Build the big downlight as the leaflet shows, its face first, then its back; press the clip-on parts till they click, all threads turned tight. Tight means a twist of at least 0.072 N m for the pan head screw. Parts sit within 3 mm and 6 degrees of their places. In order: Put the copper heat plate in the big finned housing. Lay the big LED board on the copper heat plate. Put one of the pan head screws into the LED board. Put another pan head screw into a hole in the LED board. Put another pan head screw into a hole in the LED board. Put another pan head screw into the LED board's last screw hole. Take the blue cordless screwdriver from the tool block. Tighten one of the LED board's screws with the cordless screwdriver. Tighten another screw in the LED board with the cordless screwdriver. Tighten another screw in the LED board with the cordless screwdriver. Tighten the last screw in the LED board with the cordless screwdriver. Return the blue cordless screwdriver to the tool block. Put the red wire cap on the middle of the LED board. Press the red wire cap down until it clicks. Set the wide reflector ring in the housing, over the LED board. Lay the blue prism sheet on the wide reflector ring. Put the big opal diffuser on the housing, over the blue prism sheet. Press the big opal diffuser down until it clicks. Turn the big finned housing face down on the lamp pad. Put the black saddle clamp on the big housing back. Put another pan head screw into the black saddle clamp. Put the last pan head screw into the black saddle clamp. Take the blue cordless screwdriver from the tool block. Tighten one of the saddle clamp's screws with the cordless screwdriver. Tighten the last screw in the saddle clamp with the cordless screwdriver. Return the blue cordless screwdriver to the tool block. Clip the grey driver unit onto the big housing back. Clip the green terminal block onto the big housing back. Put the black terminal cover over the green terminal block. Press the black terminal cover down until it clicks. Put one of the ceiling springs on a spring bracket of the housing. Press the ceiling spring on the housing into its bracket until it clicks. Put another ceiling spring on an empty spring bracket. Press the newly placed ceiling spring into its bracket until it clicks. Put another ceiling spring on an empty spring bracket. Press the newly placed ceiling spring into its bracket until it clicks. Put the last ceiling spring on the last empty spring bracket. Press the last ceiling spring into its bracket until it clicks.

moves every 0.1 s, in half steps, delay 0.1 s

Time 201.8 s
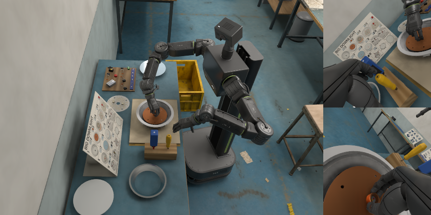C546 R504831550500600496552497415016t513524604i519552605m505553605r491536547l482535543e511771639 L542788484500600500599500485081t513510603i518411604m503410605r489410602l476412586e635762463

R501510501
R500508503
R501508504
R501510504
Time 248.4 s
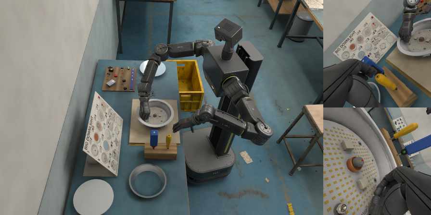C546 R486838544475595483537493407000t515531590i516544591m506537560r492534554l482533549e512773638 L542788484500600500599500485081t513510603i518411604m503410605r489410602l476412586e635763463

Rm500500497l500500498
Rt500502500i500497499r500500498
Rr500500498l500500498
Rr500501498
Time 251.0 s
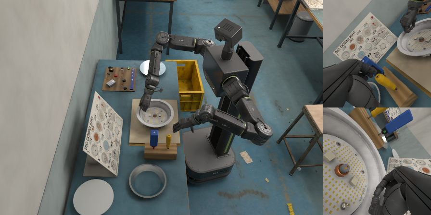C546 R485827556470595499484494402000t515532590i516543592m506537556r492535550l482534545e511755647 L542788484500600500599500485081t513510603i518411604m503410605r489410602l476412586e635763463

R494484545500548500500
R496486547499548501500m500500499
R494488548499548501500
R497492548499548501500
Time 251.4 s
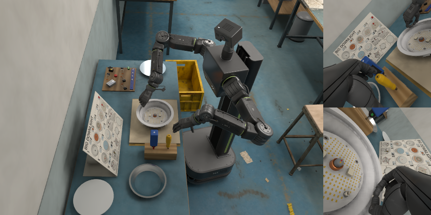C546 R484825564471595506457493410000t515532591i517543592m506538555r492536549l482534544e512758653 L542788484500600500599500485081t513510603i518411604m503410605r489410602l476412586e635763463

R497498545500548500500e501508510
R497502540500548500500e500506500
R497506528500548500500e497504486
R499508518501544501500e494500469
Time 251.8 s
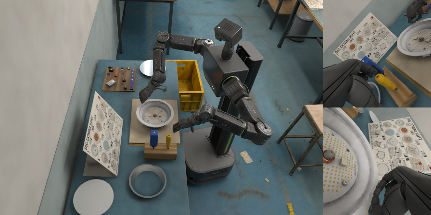C546 R483825571474596514433493426000t515531591i517543592m506538554r492536549l482534544e512760654 L542788484500600500599500485081t513510603i518411604m503410605r489410602l476412586e635763463

R500506508503532500500e496496470
hold
Rt500503499i500496498
Rt501502499i500497498m500499501l501500501
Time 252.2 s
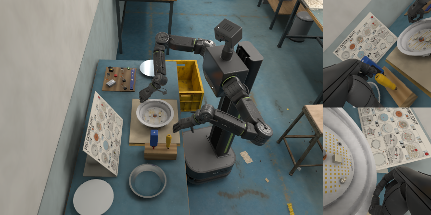C546 R483826572476595518424493436000t514531591i517543592m506538554r492536549l482534544e512759651 L542788484500600500599500485081t513510603i518411604m503410605r489410602l476412586e635764463

Rm500499502r500499501
hold
R501502501r500499501l500500501
R501504501
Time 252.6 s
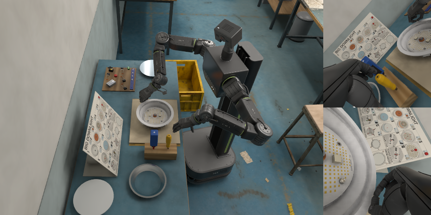C546 R483826572476595519424493436000t515531591i516543592m506537556r492535550l482534545e512759651 L542788484500600500599500485081t513510603i518411604m503410605r489410602l476412586e635764463

R503506500
R503506500
hold
R501504501
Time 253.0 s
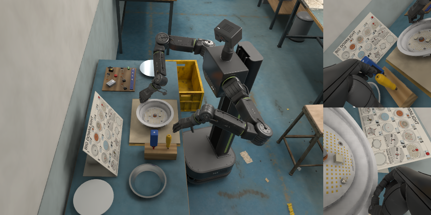C546 R483827571476595519424494436000t515531591i516543592m506537556r492534550l482534546e512760650 L542788484500600500599500485081t513510603i518411604m503410605r489410602l476412586e635764463

R501504501
R503504503
R501504504
R501504504
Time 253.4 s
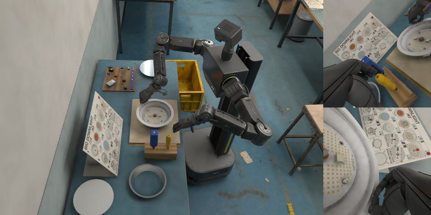C546 R483828571476595519424493436000t515531591i516543592m506537556r492534550l482534546e512760650 L542788484500600500599500485081t513510603i518411604m503410605r489410602l476412586e635764463

R500504503
R501498501
hold
hold
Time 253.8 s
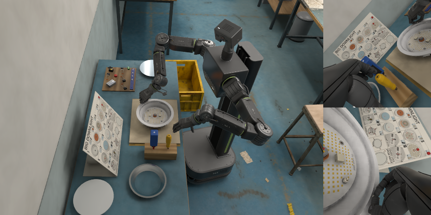C546 R483828571476595519424494436000t515531590i516543592m506537556r492534550l482534546e512761650 L542788484500600500599500485081t513510603i518411604m503410605r489410602l476412586e635764463

hold
hold
hold
Rt500502499
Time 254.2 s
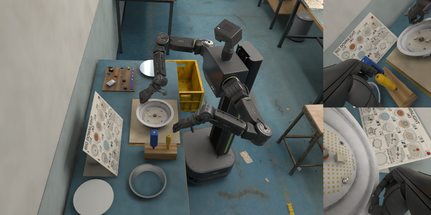C546 R483828571476595519424494436000t515531590i516543592m506537556r492534550l482534546e512761650 L542788484500600500599500485081t513510603i518411604m503410605r489410602l476412586e635764463

Rt500501500i500499500
Rt500499500i500501500
hold
Rt500497500i500502500
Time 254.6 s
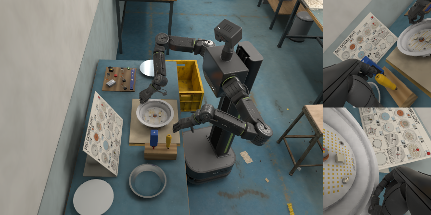C546 R483828571476595519424494436000t515531591i516544592m506537556r492534550l482534546e512761650 L542788484500600500599500485081t513510603i518411604m503410605r489410602l476412586e635764463

Rt500495500i499507500m500500501r500500501l500500501
Rt500492500i499510500m500500504r500499502
Rt500495500i499509500m499500505r500499503l500500502
Rt500498500i499505500
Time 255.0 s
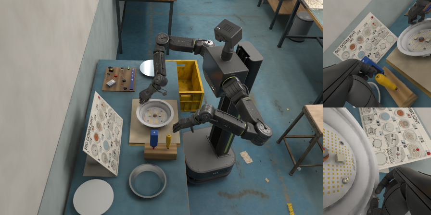C546 R483828571476595519424494436008t515524590i515553592m506536560r492534552l482534547e512761650 L542788484500600500599500485081t513510603i518411604m503410605r489410602l476412586e635764463

hold
Rm500500501r500500502l500500501
R501498504m500500501l500500501
R503498506r500500502l500499502
R506498506
hold
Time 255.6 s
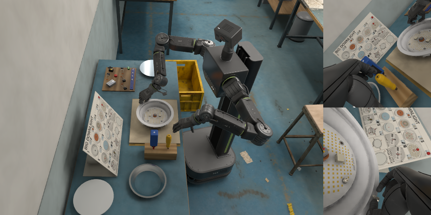C546 R483828572476595519424494436009t515524590i515554592m505536562r492533555l482533549e512761650 L542788484500600500599500485081t513510603i518411604m503410605r489410602l476412586e635764463

R504500504
hold
hold
hold
R500496503494500497500
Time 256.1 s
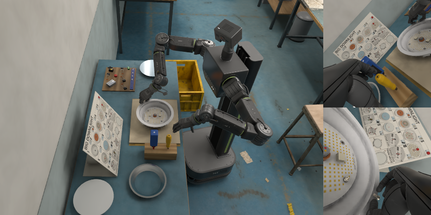C546 R484828572476595519424493436009t515524590i515555592m505536562r492533555l482533550e512761651 L542788484500600500599500485081t513510603i518411604m503410605r489410602l476412586e635764463

R500494503490500493500
R500494503482500487500
R500496506476500482500
R500498506470502476500
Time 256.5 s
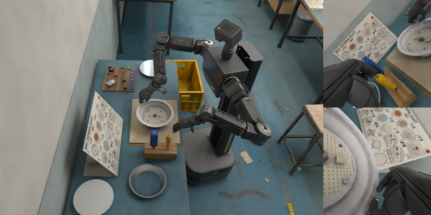C546 R484828572482598510423493436009t515524590i515555592m505536562r492533555l482533550e512762655 L542788484500600500599500485081t513510603i518411604m503410605r489410602l476412586e635764463

R497498506466502472500
R497498506465502470500
R497498506462502470500
R497500506462502470500e514514542
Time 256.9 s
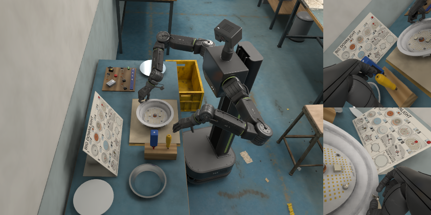C546 R484828572499600491421493439009t515524590i515555592m505536562r492533555l482533550e514765663 L542788484500600500599500485081t513510603i518411604m503410605r489410602l476412586e635764463

R499500504462502470500
R497500506462502470500
R499500504462500470500
R499500504462500470500
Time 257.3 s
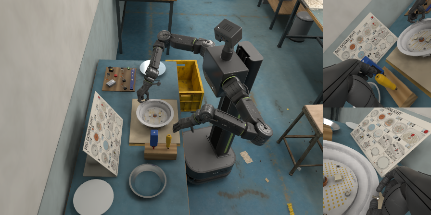C546 R484828571516594469420494441009t515524590i515555592m505536562r492533555l482533550e517767669 L542788484500600500599500485081t513510603i518411604m503410605r489410602l476412586e635764463

R499500504462502470500
R499500504462502470500
R499502504462502470500
R496502504462502470500
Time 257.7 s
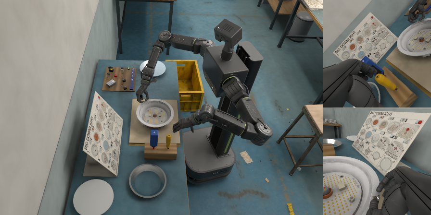C546 R484828571531581450419496442009t515524590i515555592m505536562r492533555l482533550e519770672 L542788484500600500599500485081t513510603i518411604m503410605r489410602l476412586e635764463

R497502503462504470500
R499502504462502470500
R499502504462502470500
R501502504463502472500
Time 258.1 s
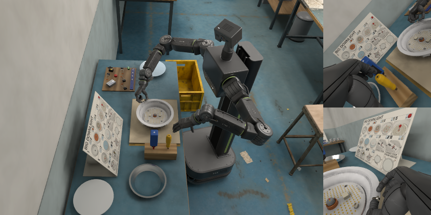C546 R484828571543562434417498444009t515524590i515555592m505536562r492533555l482533550e523784674 L542788484500600500599500485081t513510603i518411604m503410605r489410602l476412586e635764463

R501500504465502473500
R501500504472502477500
R501500504479500484500
R501500501487500490500
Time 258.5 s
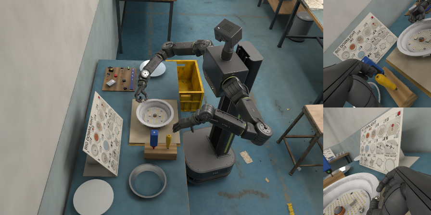C546 R484827571549544425417499445009t515524590i515555592m505536562r492533555l482533550e527794674 L542788484500600500599500485081t513510603i518411604m503410605r489410602l476412586e635764463

hold
hold
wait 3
R501498501500502500500
R501500501
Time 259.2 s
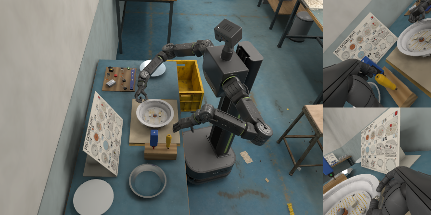C546 R484827571550540423416500445009t515524590i515555592m505536562r492533555l482533550e528796674 L542788484500600500599500485081t513510603i518411604m503410605r489410602l476412586e635764463

hold
R501502501
R501502501
R501502501
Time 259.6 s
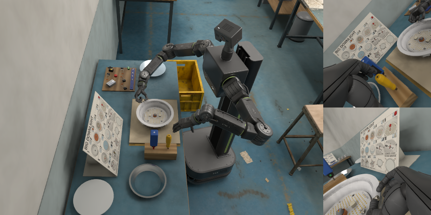C546 R484828571550540423416500446009t515524590i515555592m505536562r492533555l482533550e528796674 L542788484500600500599500485081t513510603i518411604m503410605r489410602l476412586e635764463

R501502501
R501502501
R503502500
R504502501
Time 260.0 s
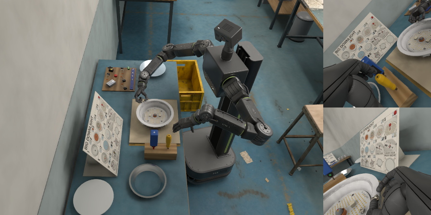C546 R484828571550540423416500446009t515524590i515554592m505536562r492533555l482533550e528797674 L542788484500600500599500485081t513510603i518411604m503410605r489410602l476412586e635764463

R503504503
Rt499500500
R501498501
hold
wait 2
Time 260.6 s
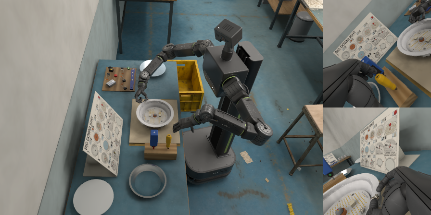C546 R484828571550540423416500446008t515524590i515555592m505536562r492533555l482533550e528797674 L542788484500600500599500485081t513510603i518411604m503410605r489410602l476412586e635764463

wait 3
Rt499502500i500497500
Rt500504500i501495500
hold
Rt500503500i501495500
Ri500495500
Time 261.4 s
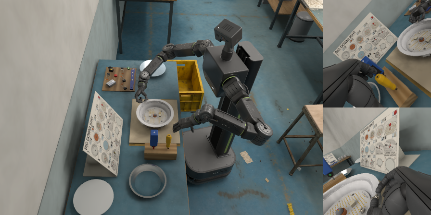C546 R484828571550540423416500446003t515528590i516550592m505536562r492533555l482533550e528797674 L542788484500600500599500485081t513510603i518411604m503410605r489410602l476412586e635764463

Rt500502500i500495500
Rt499500500
Rt500500499i500499499m500500499r500501499
Rl501500499
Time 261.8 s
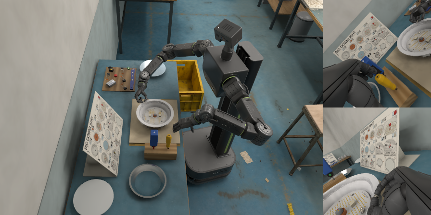C546 R484828571550540423416500446001t515528591i516547592m505536562r492533555l482533550e528797674 L542788484500600500599500485081t513510603i518411604m503410605r489410602l476412586e635764463

R501498501t500503499i500498499m500500498r500500498l501500498
R501496501r500500498
R501492501m500500498
R501488501
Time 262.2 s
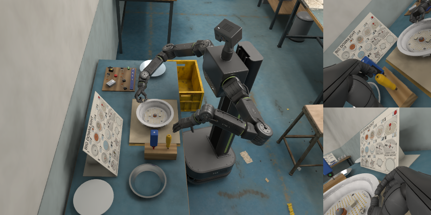C546 R484828571550540423416500446000t515529590i515546592m505536560r492534553l483533548e528796674 L542788484500600500599500485081t513510603i518411604m503410605r489410602l476412586e635764463

R501486501
R501486501
R501488501
hold
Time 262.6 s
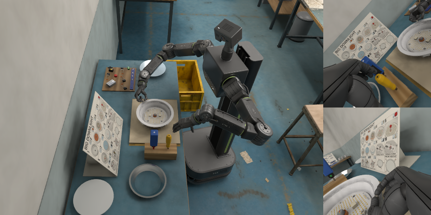C546 R484826571550540423416500446000t515529590i515546592m505537559r492534553l483533548e528795674 L542788484500600500599500485081t513510603i518411604m503410605r489410602l476412586e635764463

hold
hold
R506488497510496513500 L489510514496514504500
R510478493518492524500 L472522528492526509500
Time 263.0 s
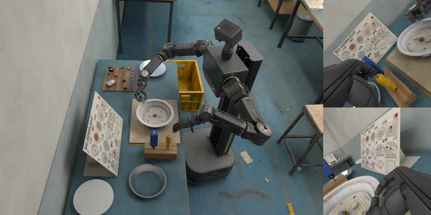C546 R484825571550541423416500446000t515529590i515546592m505537559r492534553l483533548e527794675 L542788484500600500599500484081t513510603i518411604m503410605r489410602l476412586e634763463

R520472480527488532500 L451540547489536511500
R531474469528488534500 L434556561489540514500
R540482460530488535500 L422566572487542516500
R545492455530488535500e456400462 L415572579489542517500
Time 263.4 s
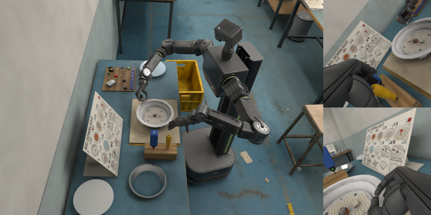C546 R487822567545560434420494440000t515529590i515546592m505537559r492534553l483533548e522783673 L533795492493600494593505465081t513510603i518411604m503410605r489410602l476412586e626758461

R548500452530488535500e456394448 L412574582492542517500
R551504452530486535500e462406439 L411576584493542518500
R551508452528486537500e473450442 L410576582494542520500
R551510452528488537500e480488446 L412576582494542520500e374504521
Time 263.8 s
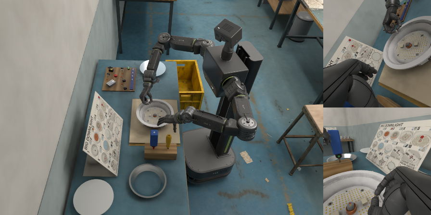C546 R495823559535578449427489433000t515529590i515546592m505537559r492534553l483533548e515768665 L517807505483598492581510443081t513510603i518411604m503410605r489410602l476412586e606751462

R548514452528488537500 L418570577496542521500e383514527
R547516450528490537500i500498499 L428564569497542520500e400530527
R547518450528488537500t500501501i500498500m500500504r499500503l500500502 L444550554497540520500e428534521
R541516459523490531500t500504501i501497500 L462532535499534518500e456542513
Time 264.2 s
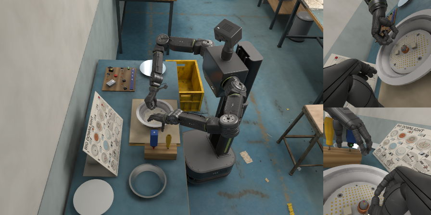C546 R502826551520592465435486426000t515531590i516544591m505536559r492534553l483533548e513769655 L503819517471596495564515424081t513510603i518411604m503410605r489410602l476412586e589755467

R528508474514494520500i500498500 L482516518e480526506
Rt500505500r500500501
Rt500501499i500498499m500500499 L500500506500504503500
Rt500501499i501497499m500500498r500500498l500500499
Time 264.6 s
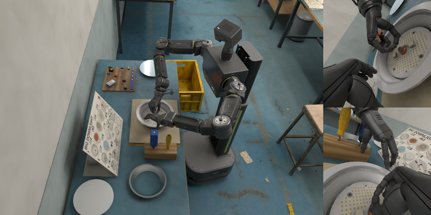C546 R506828547511596474439486422000t515534591i516543592m505536563r491534556l482533550e512770650 L499822520464593499553519417081t513510603i518411604m503410605r489410602l476412586e586758467

hold
R501500501t500502499m500500498r500500498l500500498
Rr500500498
R503498503501496501500t500502499
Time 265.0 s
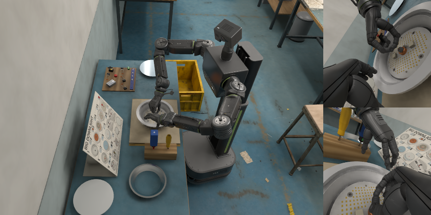C546 R506828547511596474439486422000t514533591i517542592m505536560r491534553l482533548e512770650 L499822520464593499552519417081t513510603i518411604m503410605r489410602l476412586e586758467

R501498504507486507500t500499499i499502499r500501500l501500500
R501498507511476514500t500494500i498508500m500500502r500500502l500500501
R501496510514470517500t500492500i498511500m500500503
R503494514514468520500t500493500i499510500m500500502r500500502l500500501
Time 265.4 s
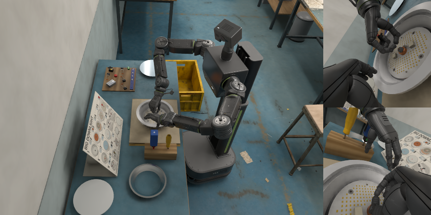C546 R506828548508598480449487415001t514529591i515549592m505536561r492534554l482533549e511766649 L499822520464593499552519417081t513510603i518411604m503410605r489410602l476412586e586758467

R503494520514468520500l500500501
R503498520513466521500
R503504517511466523500
R503510514511466523500e500470489
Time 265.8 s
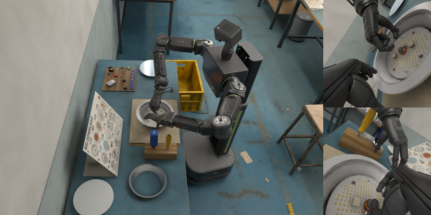C546 R506828551499599488468488406008t514525590i515555591m505536562r492534555l482533549e511759648 L499822520464593499552519417081t513510603i518411604m503410605r489410602l476412586e586758467

R504516513509466523500e500474486
R504518510509466523500
R504520507507466524500
R504518504506466525500
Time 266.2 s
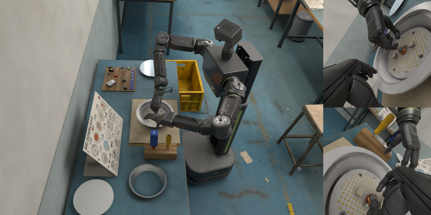C546 R506831553487599492489490401008t514525590i515555591m505536562r492534555l482533549e511756646 L499822520464593499552519417081t513510603i518411604m503410605r489410602l476412586e586758467

R504518504504468524500
R506516503503468525500
R506512503501466524500
R506510503500470523500
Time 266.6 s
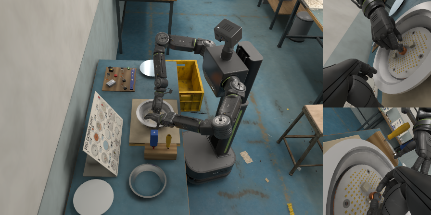C546 R506834553474596490509492401008t514525590i515555591m505536562r492534555l482533549e511755645 L499822520464593499552519417081t513510603i518411604m503410605r489410602l476412586e586758467

R504504504500480514500
R503502503
hold
hold
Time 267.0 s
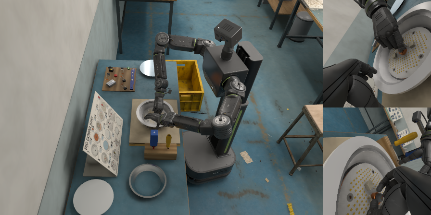C546 R506835553469594488518493402008t514525590i515555591m505536562r492534555l482533549e511755644 L499822520464593499552519417081t513510603i518411604m503410605r489410602l476412586e586758467

hold
R503502503
R503504503
R503506503
R501506501
